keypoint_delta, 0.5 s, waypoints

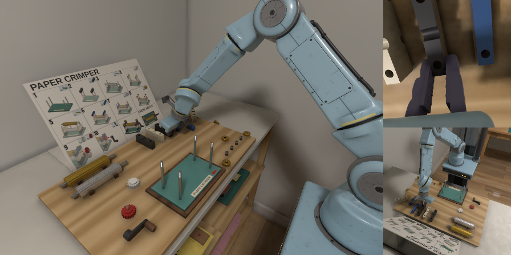R -67 436 687, -34 91 24, 58 1 81, 15. Camera 1277, 1 52 85, 100 -2 0

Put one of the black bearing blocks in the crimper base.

R494456501525508503518513466
